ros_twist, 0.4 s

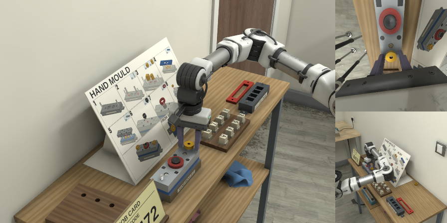R 595 296 82, 0 0 -100, 96 29 1, 39. Camera 8 1189 894, 50 -67 -55, -81 -59 -1

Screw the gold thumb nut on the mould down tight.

twist: {linear: {x: 0.000, y: 0.001, z: 0.001}, angular: {x: -0.02, y: -0.01, z: 1.94}}
gripper: {position: 0.039}
